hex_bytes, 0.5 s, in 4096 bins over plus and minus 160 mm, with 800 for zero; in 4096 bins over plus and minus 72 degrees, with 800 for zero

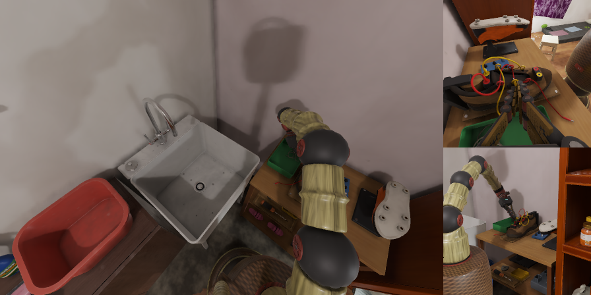R 448 722 417, 47 65 -59, -78 0 -62, 1. Base. Head 39 54. Camera 841, 0 81 58, 100 0 0

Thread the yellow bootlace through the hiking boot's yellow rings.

8187F282E81390A7EEFFA800800800800800
